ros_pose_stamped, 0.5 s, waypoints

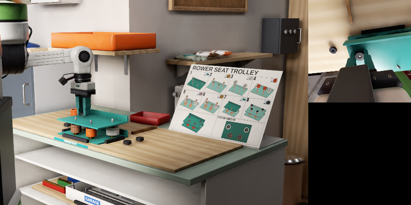R 751 -200 90, 0 0 -100, -71 -71 0, 27. Base. Camera -1092 -309 449, 98 -9 -17, -9 -100 0
pose: {position: {x: 0.7513, y: -0.2001, z: 0.0895}, orientation: {x: -0.924, y: 0.384, z: 0.000, w: 0.001}}
gripper: {position: 0.0268}
base: {forward: 0.0000, left: 0.0000, turn_left: 0.000}

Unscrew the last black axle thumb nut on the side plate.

pose: {position: {x: 0.7507, y: -0.1998, z: 0.0903}, orientation: {x: -0.982, y: -0.188, z: 0.000, w: 0.001}}
gripper: {position: 0.0148}
